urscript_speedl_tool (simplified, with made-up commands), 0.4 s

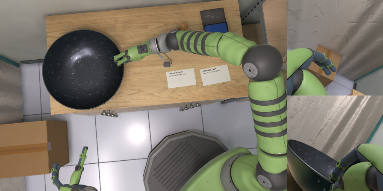R -94 1083 254, -63 76 -14, -75 -65 -16, 1, tips 15 32 147, 23 48 143, 6 48 143. L -251 914 -125, -20 60 78, 80 -35 48, 118, tips 15 27 141, 23 -110 144, 6 -110 144. Camera 1158, 0 99 10, 100 0 0

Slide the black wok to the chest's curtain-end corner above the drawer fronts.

right: speedl(in_tool([-0.001, 0.002, 0.002, 0.00, 0.00, 0.00]), a=5)
right: rq_move(255)
right: set_thumb([0.000, 0.000, 0.000])
right: set_index([0.000, 0.000, 0.000])
right: set_middle([0.000, 0.000, 0.000])
left: speedl(in_tool([0.000, 0.000, 0.000, 0.00, 0.00, 0.00]), a=5)
left: rq_move(0)
left: set_thumb([0.000, 0.000, 0.000])
left: set_index([0.000, 0.000, 0.000])
left: set_middle([0.000, 0.000, 0.000])
